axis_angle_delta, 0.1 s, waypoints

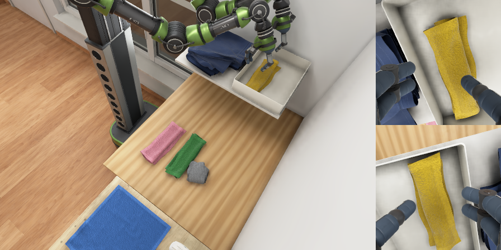R 695 75 486, 0 -1 -100, -97 25 0, 55, tips 0 -36 145, 12 36 146, -12 36 147. L 712 239 489, 0 0 -100, 87 -49 0, 55, tips 0 36 145, 12 -36 147, -12 -35 147. Base. Camera 783 -778 1241, -22 47 -85, 87 49 5

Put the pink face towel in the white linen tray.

right position: 0.0 0.3 0.0; rotation: -0.40 -0.10 0.91 0.7; gripper: 5.5; thumb: 0.0 0.0 0.0; index: 0.0 0.0 0.0; middle: 0.0 0.0 0.0
left position: 0.0 0.3 -0.1; rotation: 0.04 0.33 0.94 0.8; gripper: 5.5; thumb: 0.0 0.0 0.0; index: 0.0 0.0 0.1; middle: 0.0 0.0 0.1
base: -0.1 -1.4 -0.6
